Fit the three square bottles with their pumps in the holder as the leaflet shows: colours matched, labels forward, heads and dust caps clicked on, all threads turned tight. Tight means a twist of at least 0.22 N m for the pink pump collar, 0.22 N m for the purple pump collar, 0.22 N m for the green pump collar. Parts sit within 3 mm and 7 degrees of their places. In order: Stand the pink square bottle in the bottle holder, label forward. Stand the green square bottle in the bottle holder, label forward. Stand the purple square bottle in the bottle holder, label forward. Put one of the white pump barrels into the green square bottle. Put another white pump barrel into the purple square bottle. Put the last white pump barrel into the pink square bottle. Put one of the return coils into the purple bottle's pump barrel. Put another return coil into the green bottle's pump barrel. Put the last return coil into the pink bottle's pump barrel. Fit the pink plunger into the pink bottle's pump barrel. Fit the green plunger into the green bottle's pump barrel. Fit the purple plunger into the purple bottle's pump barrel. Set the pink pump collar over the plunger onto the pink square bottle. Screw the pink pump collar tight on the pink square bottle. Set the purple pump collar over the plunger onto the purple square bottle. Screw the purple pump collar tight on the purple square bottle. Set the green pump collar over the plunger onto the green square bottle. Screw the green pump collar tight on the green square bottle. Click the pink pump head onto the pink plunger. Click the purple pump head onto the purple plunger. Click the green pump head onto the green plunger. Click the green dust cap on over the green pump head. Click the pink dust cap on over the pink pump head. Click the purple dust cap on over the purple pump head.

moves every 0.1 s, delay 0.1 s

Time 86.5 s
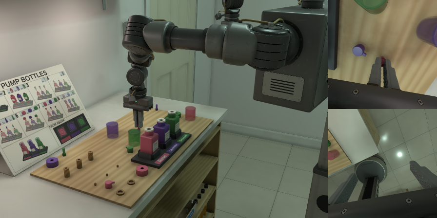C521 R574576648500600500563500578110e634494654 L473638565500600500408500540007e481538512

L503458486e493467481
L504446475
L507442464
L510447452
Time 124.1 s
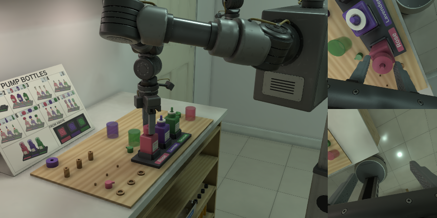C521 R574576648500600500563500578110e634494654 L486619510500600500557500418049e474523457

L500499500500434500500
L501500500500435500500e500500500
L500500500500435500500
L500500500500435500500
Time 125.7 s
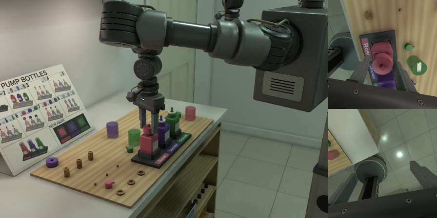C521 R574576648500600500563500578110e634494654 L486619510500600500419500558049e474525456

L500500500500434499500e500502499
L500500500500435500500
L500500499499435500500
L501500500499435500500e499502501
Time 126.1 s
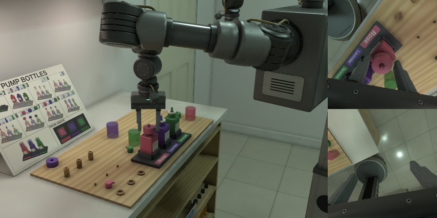C521 R574576648500600500563500578110e634494654 L486618510500600500403500475049e473526456

L500500500500438499500
L500500500500454500500e500499499
L500500500500473500479
L500500500500489500500
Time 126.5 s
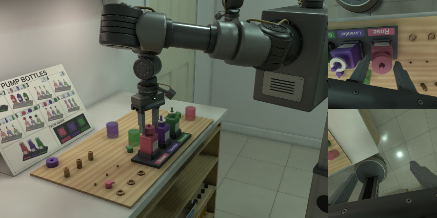C521 R574576648500600500563500578110e634494654 L486619510500600500437500422049e473526456

hold
hold
L500500500500504500500
L500500500500524500500
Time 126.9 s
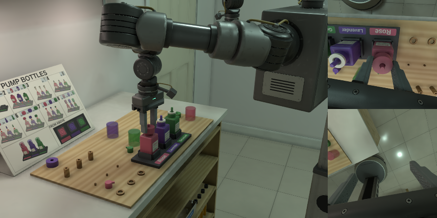C521 R574576648500600500563500578110e634494654 L486619510500600500439500421038e473526456

L500500500500547500500e500498501
L500500500500562500500
L500500500500565500500
L500500500500566500500e500498501
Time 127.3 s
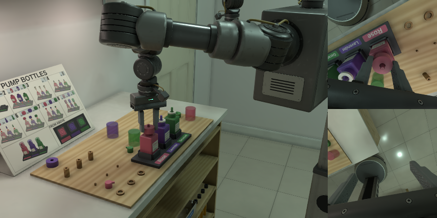C521 R574576648500600500563500578110e634494654 L486619510500600500402500480037e473526456

L500500499500566500500
L500500499500565500500
L500500499500566500500e500497499
L500500499500566500500
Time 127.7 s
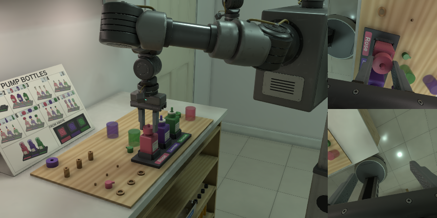C521 R574576648500600500563500578110e634494654 L486619510500600500421500562037e474525456

L500500500500566500500
L500500500500565500500e500497501
L500500500500565500500
L500500500500565500500
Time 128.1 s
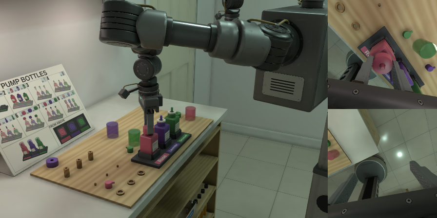C521 R574576648500600500563500578110e634494654 L486619510501600500497500600037e474524457

L500500500500566501500e500498501
L500500499500566500500
L500500499500565500500e500496500
L500500500500566500500
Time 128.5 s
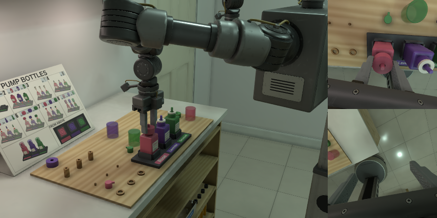C521 R574576648500600500563500578110e634494654 L486619510500600500575500566037e474524457

L500500500500565500500
L500500500500565500500e500497501
L500500500501566500500
L500500500501566500500
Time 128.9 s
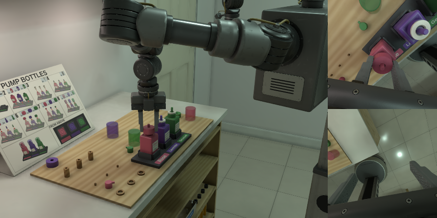C521 R574576648500600500563500578110e634494654 L486619510501600500599500486037e474523457

L500500500500566500500e500498501
L500500500500566500500
L500500500500565500500e501495503
L500500500500565500500
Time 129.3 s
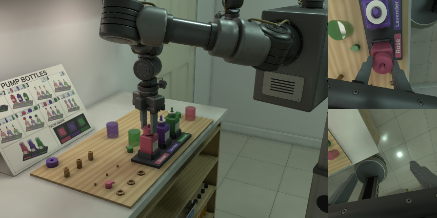C521 R574576648500600500563500578110e634494654 L486619510500600500552500415037e474522458

L500500500500562500500
L500500500501547500500
L500500500501528500511
L500500500500511500500
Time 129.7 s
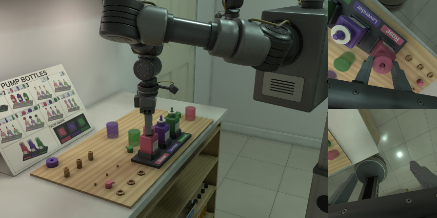C521 R574576648500600500563500578110e634494654 L486619510500600500491500400037e474522457

hold
hold
hold
hold
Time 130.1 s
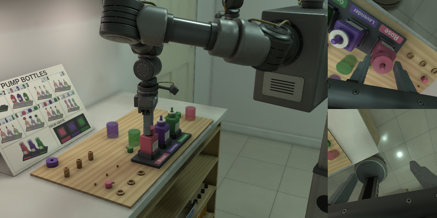C521 R574576648500600500563500578110e634494654 L486619511500600500488500401048e474522458

L500500499500475500500e500498499
L500500499500451500500
L500499500500436500500
L501500500500435500500e500502499
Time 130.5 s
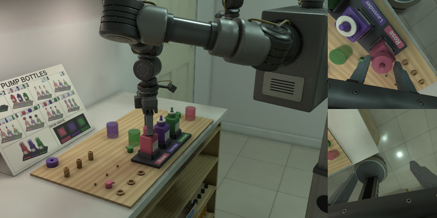C521 R574576648500600500563500578110e634494654 L486619510500600500538500408048e474522457

L500500500500434500500
L500500500500434500500
L500499500500434500500e500501500
L500500500500434500500
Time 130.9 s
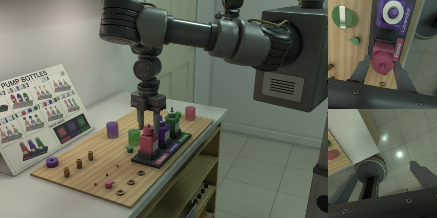C521 R574576648500600500563500578110e634494654 L486619510500600500595500470048e474523457

L500500500500434500500
L500500500500434500500e500502500
L500500500499435500500
L500500500499435500500
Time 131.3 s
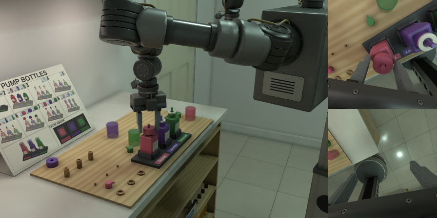C521 R574576648500600500563500578110e634493654 L486619510500600500584500555048e474524457

L501500500500434500500e500501500
L500500500500434500500
L500499500500434500500
L500500500500435500500
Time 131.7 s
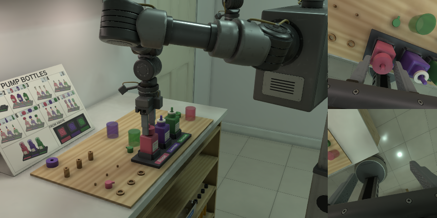C521 R574576648500600500563500578110e634494654 L486619510500600500511500599048e474525457

L500500500500434500500e500501500
L500500500500434500500
L500499500499434500500
L501500500499434500500e499501500
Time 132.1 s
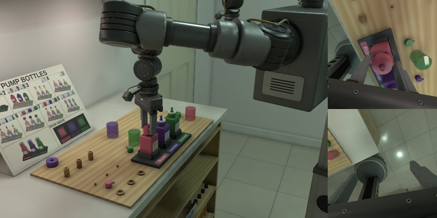C521 R574576648500600500563500578110e634493654 L486619510500600500431500572048e473525456

L501500500500434500500
L500500500500438500500
L500500500500454500500e500499500
L500500499500473499479
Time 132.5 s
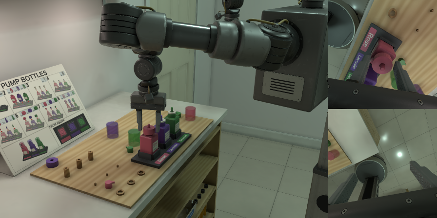C521 R574576648500600500563500578110e634494654 L486619510500600500400500501048e473526456

L500500500500489500500
hold
L500500500500500500500
hold
